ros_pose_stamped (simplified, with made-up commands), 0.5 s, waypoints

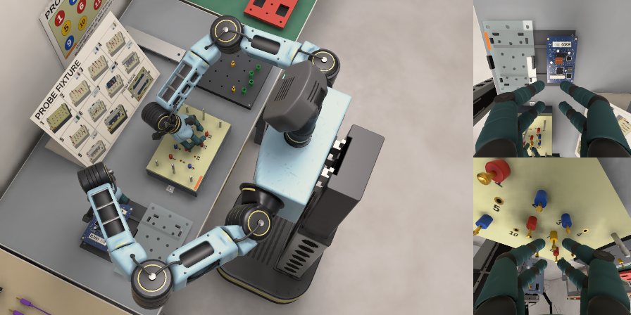R 358 -31 77, -39 -31 -87, 63 -77 0, 24, tips 18 -17 131, 19 22 131, -19 16 131, -19 -16 131. L 461 300 179, 0 0 -100, 100 -2 0, 22, tips 19 19 131, 19 -19 131, -19 -19 131, -19 19 131. Base. Camera 11 568 1672, 12 -34 -93, -91 -42 4
right_pose: {position: {x: 0.3575, y: -0.0310, z: 0.0773}, orientation: {x: 0.910, y: 0.325, z: -0.242, w: 0.086}}
right_gripper: {position: 0.0237}
right_thumb: {thumb_x: 0.0182, thumb_y: -0.0175, thumb_z: 0.1307}
right_index: {index_x: 0.0186, index_y: 0.0224, index_z: 0.1307}
right_middle: {middle_x: -0.0186, middle_y: 0.0158, middle_z: 0.1306}
right_ring: {ring_x: -0.0186, ring_y: -0.0156, ring_z: 0.1306}
left_pose: {position: {x: 0.4613, y: 0.3000, z: 0.1787}, orientation: {x: 0.713, y: 0.701, z: 0.000, w: 0.000}}
left_gripper: {position: 0.0218}
left_thumb: {thumb_x: 0.0186, thumb_y: 0.0193, thumb_z: 0.1314}
left_index: {index_x: 0.0186, index_y: -0.0188, index_z: 0.1312}
left_middle: {middle_x: -0.0186, middle_y: -0.0188, middle_z: 0.1312}
left_ring: {ring_x: -0.0186, ring_y: 0.0187, ring_z: 0.1312}
base: {forward: 0.0000, left: 0.0000, turn_left: 0.000}

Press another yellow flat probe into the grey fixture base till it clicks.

right_pose: {position: {x: 0.3589, y: -0.1044, z: 0.1509}, orientation: {x: 0.929, y: 0.264, z: -0.249, w: 0.069}}
right_gripper: {position: 0.0189}
right_thumb: {thumb_x: 0.0182, thumb_y: -0.0173, thumb_z: 0.1309}
right_index: {index_x: 0.0186, index_y: 0.0174, index_z: 0.1307}
right_middle: {middle_x: -0.0186, middle_y: 0.0176, middle_z: 0.1315}
right_ring: {ring_x: -0.0186, ring_y: -0.0179, ring_z: 0.1311}
left_pose: {position: {x: 0.4611, y: 0.3001, z: 0.1785}, orientation: {x: 0.713, y: 0.701, z: 0.001, w: 0.000}}
left_gripper: {position: 0.0219}
left_thumb: {thumb_x: 0.0186, thumb_y: 0.0193, thumb_z: 0.1316}
left_index: {index_x: 0.0186, index_y: -0.0191, index_z: 0.1313}
left_middle: {middle_x: -0.0186, middle_y: -0.0191, middle_z: 0.1313}
left_ring: {ring_x: -0.0186, ring_y: 0.0191, ring_z: 0.1313}
base: {forward: 0.0000, left: -0.0002, turn_left: 0.000}
